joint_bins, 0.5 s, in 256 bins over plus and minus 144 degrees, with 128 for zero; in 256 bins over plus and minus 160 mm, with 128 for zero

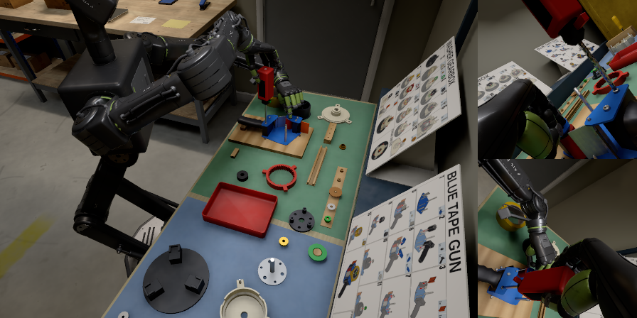R joints 118 8 -98 95 81 -63 39, 471 101 264, 22 -18 -96, 63 77 0, 35, tips 18 20 124, 22 71 126, 4 71 125, -12 71 121, -27 86 110. L joints 64 42 -78 66 -21 51 83, 571 117 80, 16 -63 -76, -18 73 -65, 0, tips 21 -44 80, 17 -47 124, 6 -43 75, -10 -40 66, -22 -39 60. Torso joints 436. Base. Camera 403 -824 799, -3 71 -70, 100 -3 -7

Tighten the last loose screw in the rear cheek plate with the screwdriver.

128 128 128 128 128 128 128 55 131 129 127 128 130 129 128 128 128 128 129 128 128 128 128 128 128 128 128 128 128 128 0 128 128 128 128 128 128 128 128 128 128 128 128 128 128 128 128 128 128 128
